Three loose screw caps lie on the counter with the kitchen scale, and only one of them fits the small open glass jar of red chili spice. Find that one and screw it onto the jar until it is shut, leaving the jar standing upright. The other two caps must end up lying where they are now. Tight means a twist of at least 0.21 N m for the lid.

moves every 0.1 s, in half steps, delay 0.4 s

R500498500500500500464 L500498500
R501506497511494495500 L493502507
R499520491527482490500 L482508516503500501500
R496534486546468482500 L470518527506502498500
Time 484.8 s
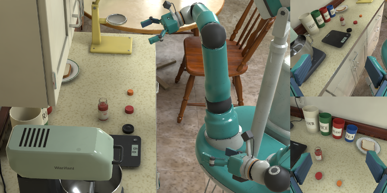C537 R512754680409534477471487595096e570719623 L563761518440534572580530552096e652727522

R494548480562454479500 L459526536508502497500
R496554476571442480500 L449532543509502499500
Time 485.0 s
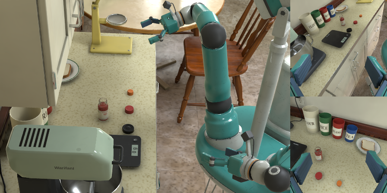C537 R512754680409535477471486595096e570719623 L563761518440534572580530552096e652727522

R496554476571434485500 L443536549509502499500
R497554478569428489500 L443538551509500499500
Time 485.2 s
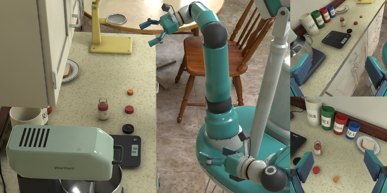C537 R512757679413542474462476589085e571719624 L561762521440533573580529552096e651727522

R496552479567426492500 L444538553511500498500
R496550479563422495500 L444538553511502498500
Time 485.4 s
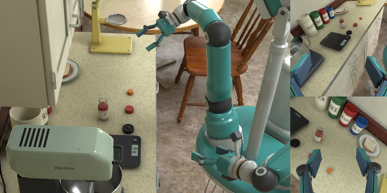C537 R511763676423556470443459571061e574718625 L556766525441531575581527552096e648728521

R497548478563420497500 L444540553511502498500
R496548479559418500500 L445542555509502499500
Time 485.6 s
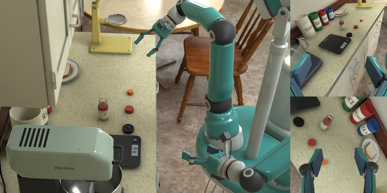C537 R510769674434568468426447541060e578718627 L549770530442529576582525552096e643729520

R499548479556418502500 L445542555509500499500
R499546479553416504500 L445540555511500498500
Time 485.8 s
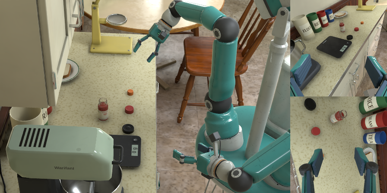C537 R510775671445577469418443505060e582717631 L543775536443526578582522553096e638731519

R496546479552414502500 L448540555511502498500
R496544479550414503500 L449542554509502499500
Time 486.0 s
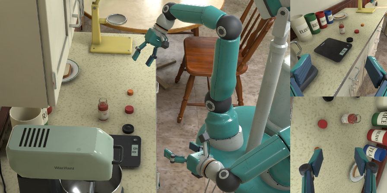C537 R509781669455585473422447466060e585717634 L536779542444524579583519553096e631733519

R496544479548412504500 L448542555509500499500
R499542479547412506500 L451542556511500498500
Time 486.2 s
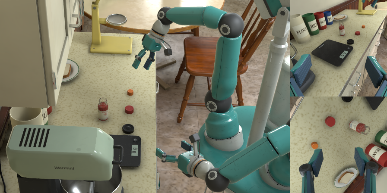C537 R509787666462590478438457434060e588717638 L530784548444521580583517553096e625735519

R499540477545412507500 L452542558511502498500
R497540478544410505500 L452542558511502498500
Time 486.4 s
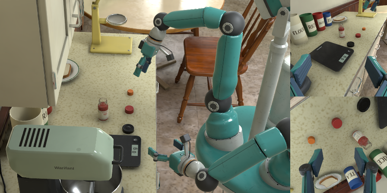C537 R508792664467593484465472411060e589718642 L525789554446519582584514553096e617739520

R497542478543410503500 L452542558511502498500
R494542480543410503500 L452544558510500501500
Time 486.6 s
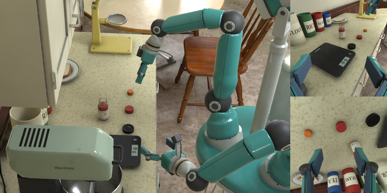C537 R508797661470595490498489401060e590718645 L519794560446516583584511553096e611742521

R494542483543410503500 L454544558510500501500
R493544485539410501500 L459540555509500499500
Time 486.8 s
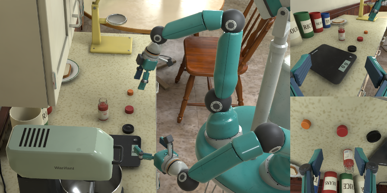C537 R508801659470595496531506405060e591718648 L513799567447513584585508552096e604747523

R491546489538414499500 L462536548508500497500
R490538495533426500500 L468528540508500497500
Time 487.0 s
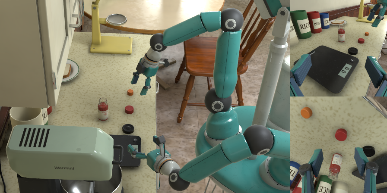C537 R507806657469595501561521424060e590719650 L508804573448510585585506552096e597752526

R490528499524444501500 L479520530506502498500
R494516502514466500500 L489512517503500501500
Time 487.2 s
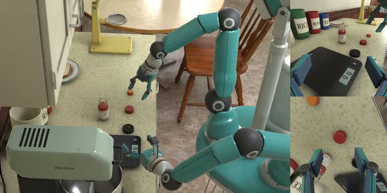C537 R506811655467594506582532453060e588719652 L503809580448507585586504552096e590758529

L497504507
hold
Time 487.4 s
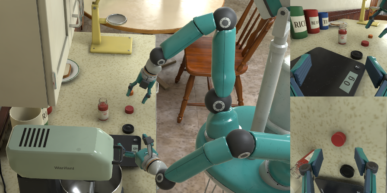C537 R505817654465593508592535486060e584719653 L499813585449505586586501551096e586763533

L500496500
R500498500500500500500
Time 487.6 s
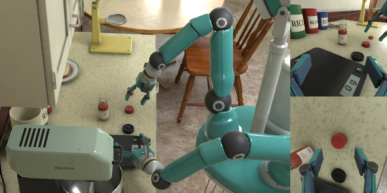C537 R504820653464593509593536506060e581720653 L497815588449504586586500551096e583767535

hold
hold
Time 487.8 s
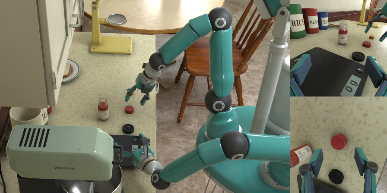C537 R504820654464593509593536510060e580720653 L497816588449503586586500551096e582768536

hold
hold
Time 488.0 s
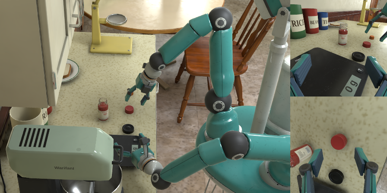C537 R504820654464593509593536509060e580720653 L497816588449503586586500551096e582768536

R501496502 L503496501
hold
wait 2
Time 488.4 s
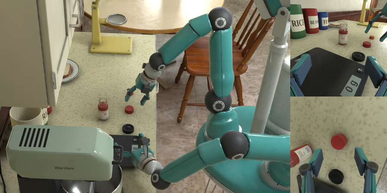C537 R504820653464593509593536510060e580720653 L497816588449504586586500551096e582768536

R491506504498500489500
R483514506495500477500
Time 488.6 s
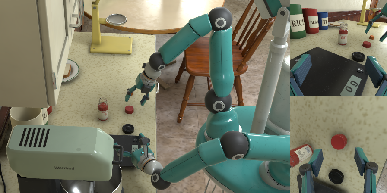C537 R504820654464593509593536510060e580720653 L497816588449504586586500551096e582767535

R478524507493500467500 L498498501
R481530503489500462500
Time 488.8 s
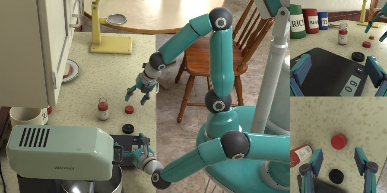C537 R504820654464593509593536509060e580720653 L497815588449504586586500551096e582767535

R488532500490500463500
R494534502492500469500
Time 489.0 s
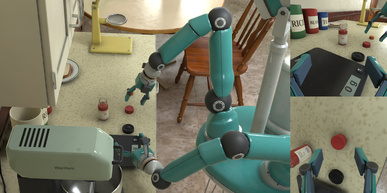C537 R503820654466594509594533509060e578720653 L497815588449503586586500551096e582767535

R497530502496500483500
R498524501499500496460
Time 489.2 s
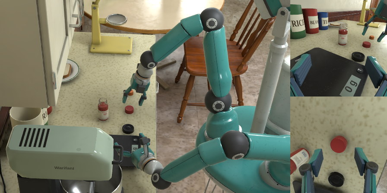C537 R500823655478597506597521508060e570721654 L497815588449504586586500551096e582767535

R501512502500500500460
R501502502500500500460
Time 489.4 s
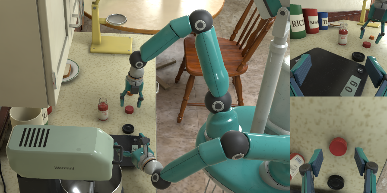C537 R499827655492600502599507508060e560724655 L497815588449504586586500551096e582767536

hold
R500498500500500500460
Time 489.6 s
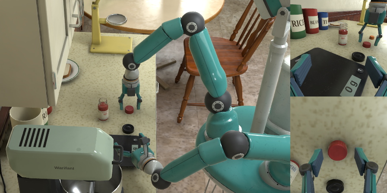C537 R498831655500600500600500508060e554727655 L497815588449504586586500551096e582767536

R500498500500500500460
R500498500500500500490
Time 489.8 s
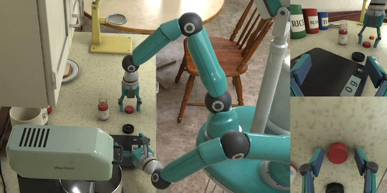C537 R498832655500600500600500508060e553727655 L497815588449504586586500551096e582767536

R501498502500500500490
R501498502500500500490
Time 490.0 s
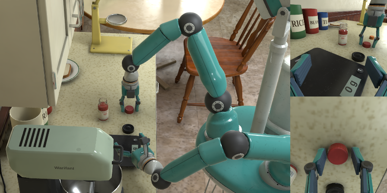C537 R498832655500600500600500508042e553727655 L497815588449504586586500551096e582767536

hold
hold
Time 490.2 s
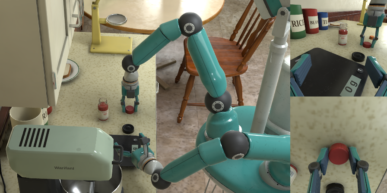C537 R498832655500600500600500508038e553727655 L497815588449504586586500551096e582767536

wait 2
R502474499502486506500
R499448498503470512500
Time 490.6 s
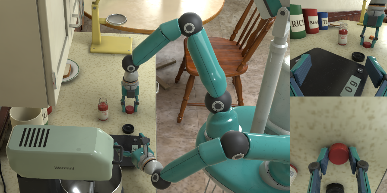C537 R498832655501600500600499508038e553727656 L497815588449504586586500551096e582767536

R499422498505454518500
R497404499507442522500
R492392498512436523500
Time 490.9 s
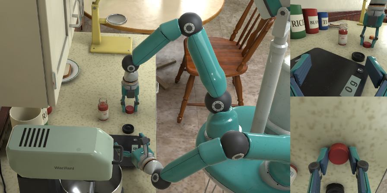C537 R498832655500600500600500509038e553727656 L497815588449504586586500551096e582767536

R485392491516432525500
R460416476521432525500
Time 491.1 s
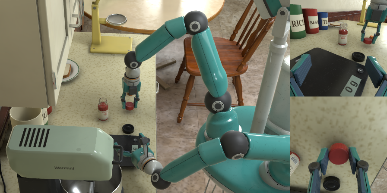C537 R498825655494600501597505523038e558725655 L497815588449504586586500551096e582767536

R433448460524434522500
R420486450526438514500
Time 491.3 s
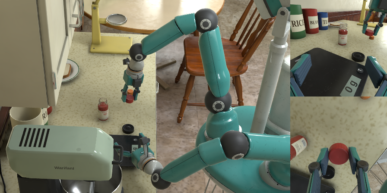C537 R497814655485599502588512545038e567722654 L497815588449504586586500551096e582767536

R423510452525446505500
R443520463521460499500
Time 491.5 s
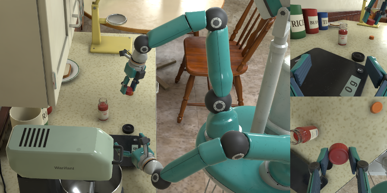C537 R495803653474597504572516567038e576720654 L497815588449503586586500551096e582767536

R466520477513474494500
R486512490506486494500
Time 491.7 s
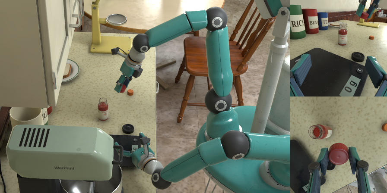C537 R487799648466594506552513584038e575721655 L497815588449504586586500551096e582767535

R496502498
hold
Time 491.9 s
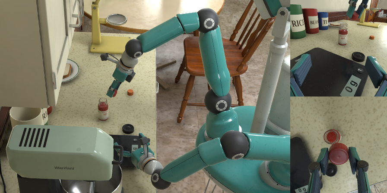C537 R479801643465593508535505593038e568722654 L497815588449504586586500551096e582767536

hold
hold
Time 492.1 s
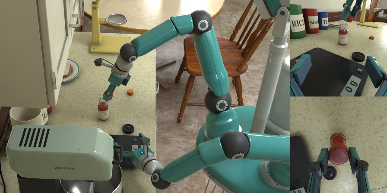C537 R476803641467594509527500596038e562723653 L497815588449504586586500551096e582767536

R498502501
R495504503499500498500
R493506504498500497500
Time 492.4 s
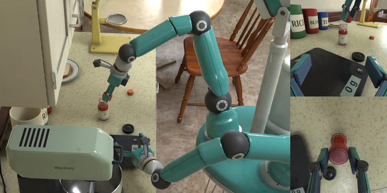C537 R476803641467594509527500596038e560724653 L497815588449504586586500551096e582767536

R492506503499500496500
R494504502499500496500
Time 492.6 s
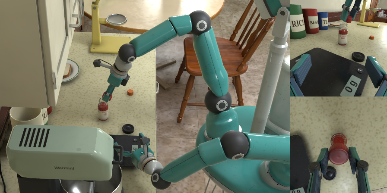C537 R476803641467594509527500596038e560724653 L497815588449504586586500551096e582767536

R494504502499500496500
R493506504498500494500
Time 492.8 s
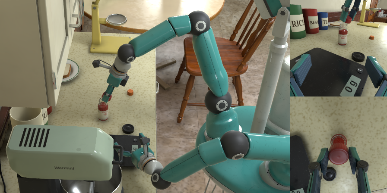C537 R475804641468594509527500596038e560724653 L497815588449504586586500551096e582767536

R493506504497500492500
R492504503497500492500
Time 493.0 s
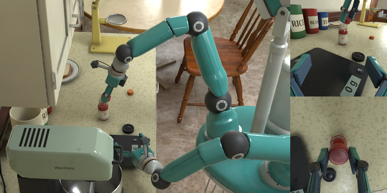C537 R474805641470595508527500596038e558725652 L497815588449504586586500551096e582767536

R492500503498500494500
R491498504497500492500
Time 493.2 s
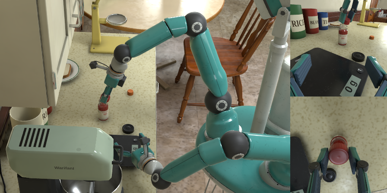C537 R473806641471595508527500596038e556725652 L497815588449504586586500551096e582767536

R492502503494502480500
R494504502491500472500
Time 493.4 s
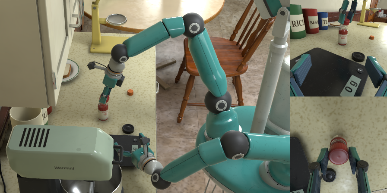C537 R472807642474596507527500596038e554726652 L497815588449504586586500551096e582767536

R497506502492500469500
R498506501494500476500
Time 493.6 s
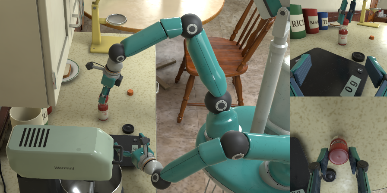C537 R472807642477597506527500596038e552727652 L497815588449504586586500551096e582767536

R503504501497500488500
R503506501
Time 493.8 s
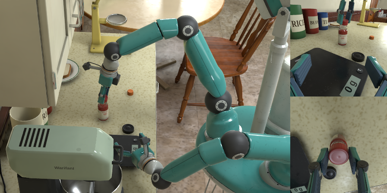C537 R471807642486599504527500596038e549728651 L497815588449504586586500551096e582767536

R503506501
R501506502
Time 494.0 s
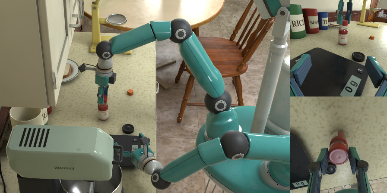C537 R470808642497600501527500596038e543732650 L497815588449504586586500551096e582767536

hold
hold
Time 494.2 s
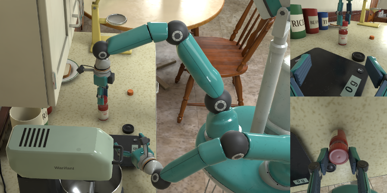C537 R470809642500600500527500596038e540733650 L497815588449504586586500551096e582767536

R502500499
R502504499
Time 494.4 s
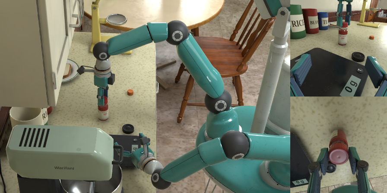C537 R471810642500600500527500596038e540733650 L497815588449504586586500551096e582767536

R501510502500502500500
R501516502500524500500
R500518500499552498500
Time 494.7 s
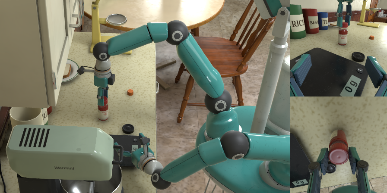C537 R470810642500600500527500596038e540734650 L497815588449504586586500551096e582767536

R500520500499572498500
R500520500499586498500
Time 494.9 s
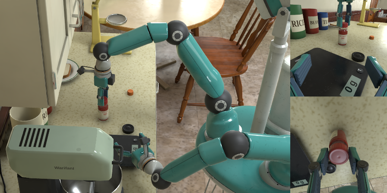C537 R471810642500600500527500596038e540733650 L497815588449504586586500551096e582767536

R502520499500592500500
R502520499498594501500
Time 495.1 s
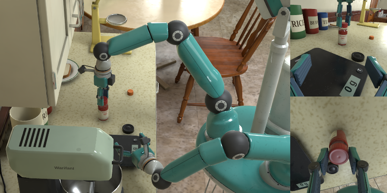C537 R471810642499600500539500592038e540733650 L497815588449503586586500551096e582767536

R500520500497594499500
R500520500499594498500
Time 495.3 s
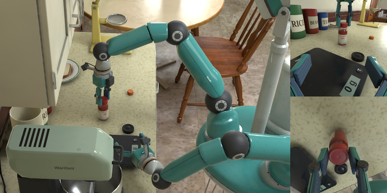C537 R470810642500600500564500577038e539734650 L497815588449503586586500551096e582767535

R500520500499594498500
R500520500498594501500
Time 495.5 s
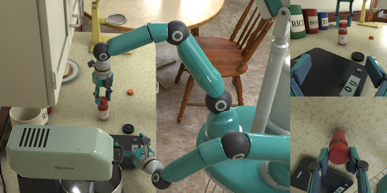C537 R471810642499600501586500551038e539734650 L497815588449503586586500551096e582767535

R500520500498594501500
R500520500499594498500
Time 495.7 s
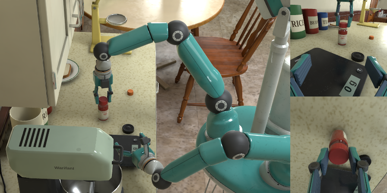C537 R471811642500600500598500518038e540734650 L497815588449503586586500551096e582767536

R500520500499594498500
R500520500500594500500
